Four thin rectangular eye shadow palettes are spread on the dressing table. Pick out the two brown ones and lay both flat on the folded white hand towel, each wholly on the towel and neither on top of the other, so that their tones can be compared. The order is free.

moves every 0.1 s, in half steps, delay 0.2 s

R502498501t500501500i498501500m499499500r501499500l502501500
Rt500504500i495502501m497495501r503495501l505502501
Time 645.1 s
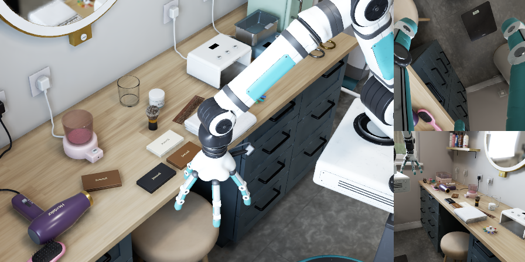C541 R520778504500600500452500412158t500410647i585472647m553573647r447573647l415472647e597658539

Rt500526507i483506505m492489504r508489504l517506505
Rt500528507i483505505m492489504r508489504l517505505
Rt500528505i483505504m492490503r508490503l517505504
Rt500528501i486504502m495493501r505493501l514504502
Rt500529499i490503501m496495500r504495500l510503501
Rt500529496i492503500m497495500r503495500l508503500
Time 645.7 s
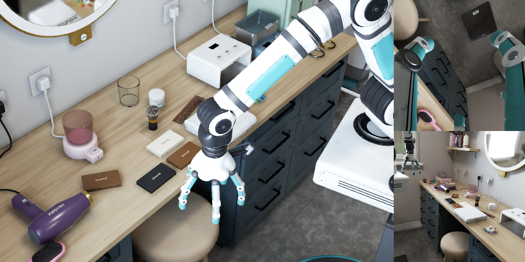C541 R520778504500600500452500412126t500438653i568478651m545561650r455561650l432478651e597658539

Rt500529492i494502499m497495499r503495499l506502499
Rt500526491i495502499m497496499r503496499l505502499
Rt500523491i495502499m497496499r503496499l505502499
Rt500520492i495502499m496495499r504495499l505502499
Rt500519491i495502499m496495499r504495499l505502499
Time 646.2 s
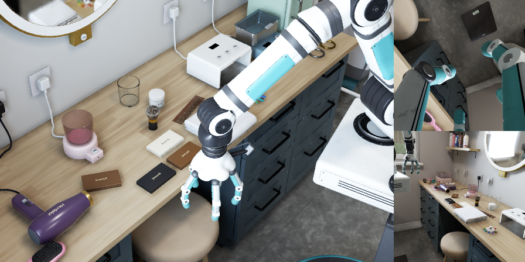C541 R520778504500600500452500412083t500482647i555482652m539553650r461553650l445482652e597658539

Rt500513492i495501498m497495498r503495498l505501498
Ri496501498m497496498r503496498l504501498
R504498501i496501498m497496498r503496498l504501498
R506496502i496502498l504502498
Ri496502498l504502498
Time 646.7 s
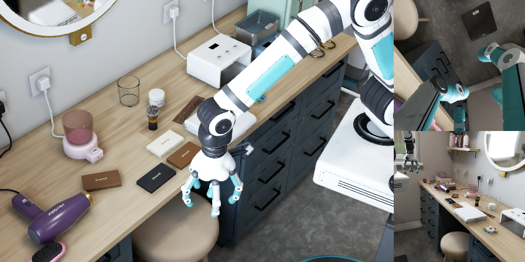C541 R520778504500600500452500412065t500508635i548484649m534546648r466546648l452484649e597658539

Rt500501498m499499500r501499500
Rt500503496i498500499l502500499
hold
R500500503499502502500t500502497
R492502509497508503500
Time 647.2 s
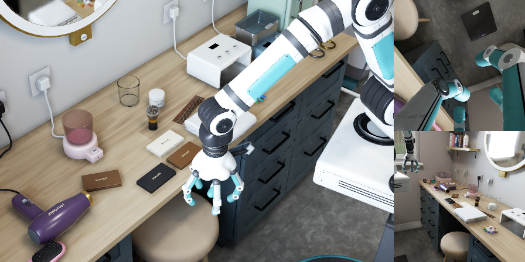C541 R520777505500600500452500412062t500509632i543486647m531543647r469543647l457486647e597657540

R482506519496512505500
R466514532496514505500
R452522543496516505500
R438528553495516506500
R431532562496516507500t500499501
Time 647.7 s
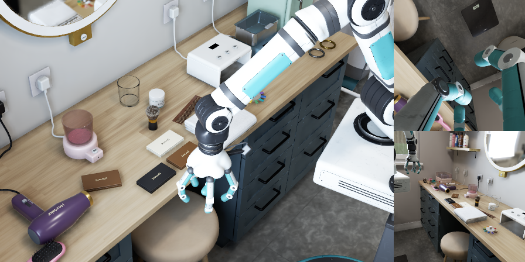C541 R515779508498600498445497417062t500511629i543486647m531543647r469543647l457486647e595658541

R429532564496516507500
R428532562495516506500
R428532562496514507500t500499502
R429532564496514507500
R431532562496516507500
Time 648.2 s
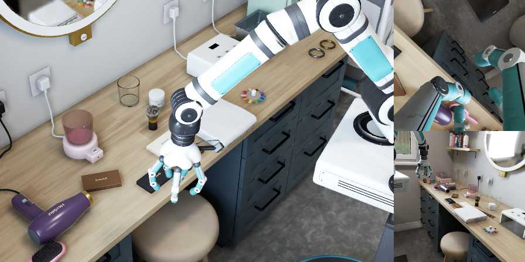C541 R496789524492600494433490426062t500511630i542486647m531543647r469543647l458486647e581666545

R429532561496516507500t500501498
R429532561495516506500
R429532564495516506500
R429532564498516506500t500501499
R431532562498516506500
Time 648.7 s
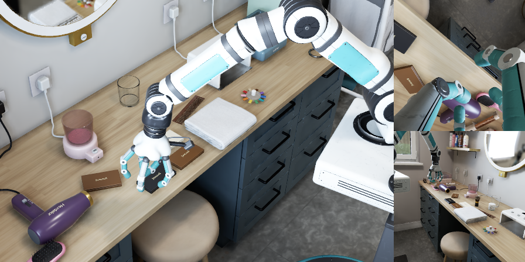C541 R475798541486599492424484438062t500511630i542486647m531543647r469543647l458486647e567678552

R431532562496514507500
R429532564496514507500
R429534564496516507500
R430538559496516507500t500499501
R436544556496516507500
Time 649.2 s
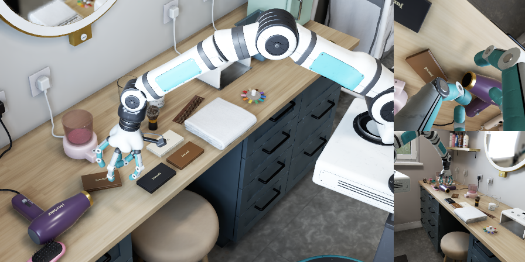C541 R454808559480598491416478450063t500512629i542486647m531543647r469543647l458486647e555696560

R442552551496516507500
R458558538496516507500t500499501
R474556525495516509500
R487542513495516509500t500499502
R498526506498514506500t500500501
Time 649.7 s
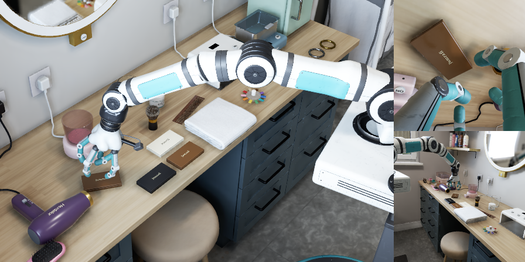C541 R437822574474596491411472464062t500511630i542486647m531543647r469543647l458486647e547723567

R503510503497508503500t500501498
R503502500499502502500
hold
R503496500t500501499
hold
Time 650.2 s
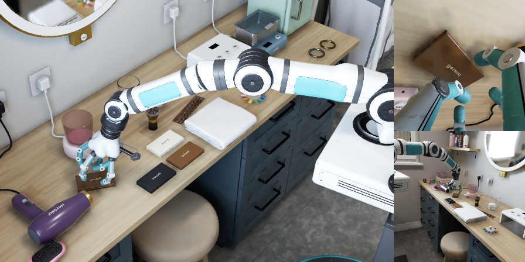C541 R434829575469595491409467474062t500511630i542486647m531543647r469543647l458486647e547728569

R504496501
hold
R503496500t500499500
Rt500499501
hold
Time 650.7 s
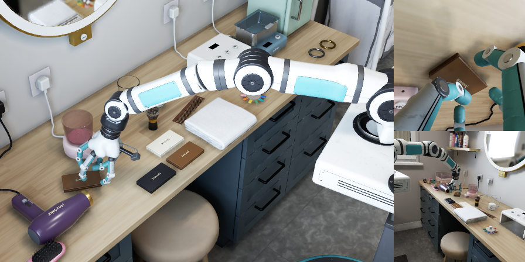C541 R434829575469595491409467474063t500512629i542486647m531543647r469543647l458486647e547728568

hold
R497498500497500510500t500500501
R486500501493498521500t500499502
R469500503494498523500
R456504503494500523500
R455510502492498525500t500501498
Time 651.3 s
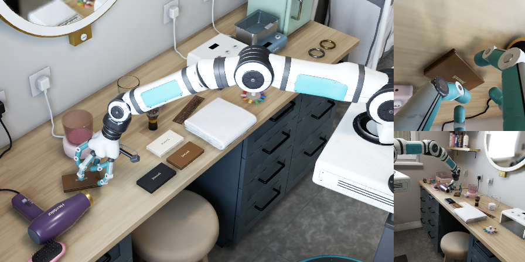C541 R431829575460591488413458474062t500510631i542486647m531543647r469543647l458486647e547726569

R462512502494498523500
R477516502496500515500
R494520501t500501499
R503520500t500500499
R503516500
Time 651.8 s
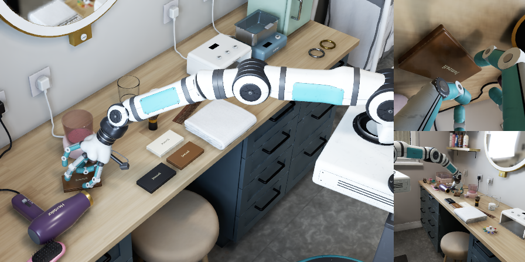C541 R421833575445582483422443476062t500511630i542486647m531543647r469543647l458486647e547737571

hold
hold
Rt500500501
R504498501
Rt500500501i490503500l510503500
Rt500499501
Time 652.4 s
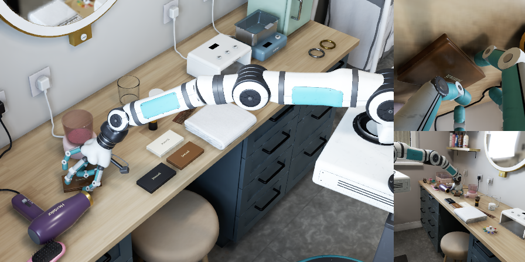C541 R421836575445582483422442476062t500511629i542486647m531543647r469543647l458486647e547742571

Rt500499502i492503500l508503500
Ri489504498l511504498
Ri487503497l513504497
Rt500501498i485503496l515503496
Ri483501495l517501495
